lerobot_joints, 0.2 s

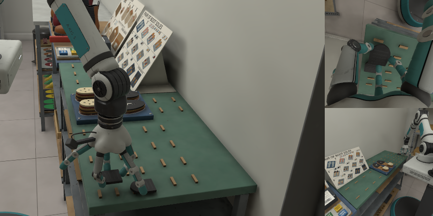R joints 46 40 98 0 42 -104, 450 -402 54, 0 0 -100, 53 85 0, 53, tips 0 -33 147, 112 -37 129, 20 27 147, -22 30 147, -111 -36 129. Torso joints 719. Base. Camera 393 -1233 641, 19 89 -42, 98 -18 8
{"j1.pos": 45.9, "j2.pos": 40.3, "j3.pos": 97.6, "j4.pos": 0.1, "j5.pos": 42.0, "j6.pos": -104.3, "grip.pos": 34, "thumb_x.pos": 0.0, "thumb_y.pos": -33.4, "thumb_z.pos": 147.1, "index_x.pos": 112.0, "index_y.pos": -36.6, "index_z.pos": 128.9, "middle_x.pos": 19.7, "middle_y.pos": 27.0, "middle_z.pos": 147.4, "ring_x.pos": -22.1, "ring_y.pos": 29.8, "ring_z.pos": 146.7, "little_x.pos": -111.4, "little_y.pos": -36.2, "little_z.pos": 129.4, "t1.pos": 719.0, "forward.pos": 0.0, "left.pos": 0.0, "turn_left.pos": 0.0}

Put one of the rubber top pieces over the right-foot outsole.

{"j1.pos": 43.4, "j2.pos": 33.6, "j3.pos": 104.1, "j4.pos": 0.1, "j5.pos": 42.2, "j6.pos": -101.9, "grip.pos": 25, "thumb_x.pos": 0.0, "thumb_y.pos": -23.4, "thumb_z.pos": 143.3, "index_x.pos": 111.8, "index_y.pos": -36.7, "index_z.pos": 129.0, "middle_x.pos": 13.0, "middle_y.pos": 17.7, "middle_z.pos": 143.4, "ring_x.pos": -16.3, "ring_y.pos": 22.6, "ring_z.pos": 143.9, "little_x.pos": -111.9, "little_y.pos": -36.5, "little_z.pos": 128.8, "t1.pos": 719.0, "forward.pos": 0.0, "left.pos": -0.1, "turn_left.pos": 0.0}
